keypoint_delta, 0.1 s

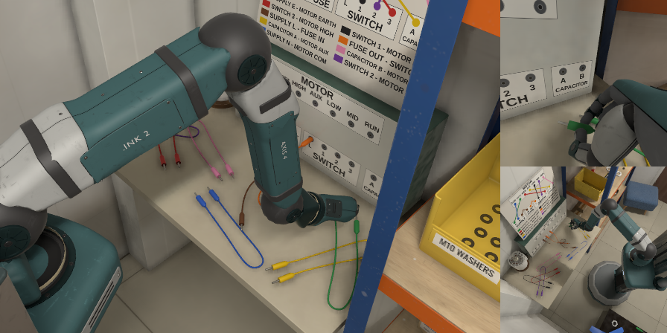R 189 873 770, 5 81 59, 100 0 -8, 1, tips 18 34 106, 19 56 107, 6 45 63. Base. Camera 1717, 1 70 72, 100 -1 0

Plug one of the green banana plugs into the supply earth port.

R491461509499494508490496508t501509496i502492496m500499501 B500500500
